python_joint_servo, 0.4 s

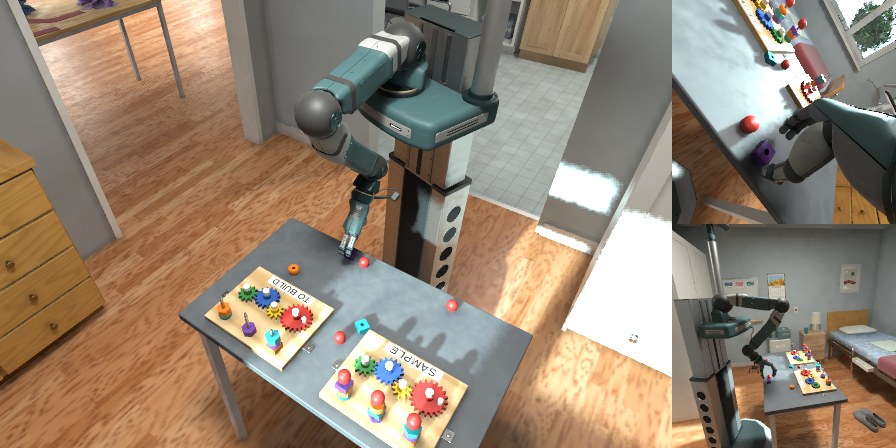R joints -19 89 138 -85 -15, 269 77 51, 8 -14 -99, 86 51 0, 55, tips 15 11 124, 21 81 125, 4 82 125. Torso joints 859. Base. Camera 852 863 1020, -42 -61 -67, -82 57 -2
arm.servo_j([-0.329, 1.556, 2.401, -1.480, -0.264])
arm.gripper.move(0.055)
arm.move_thumb(0.015, 0.011, 0.124)
arm.move_index(0.021, 0.081, 0.125)
arm.move_middle(0.004, 0.082, 0.125)
torso.move(0.859)
base.move(0.000, 0.000, 0.000)

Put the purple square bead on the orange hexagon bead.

arm.servo_j([-0.329, 1.572, 2.378, -1.471, -0.263])
arm.gripper.move(0.049)
arm.move_thumb(0.015, 0.017, 0.124)
arm.move_index(0.021, 0.076, 0.125)
arm.move_middle(0.004, 0.077, 0.125)
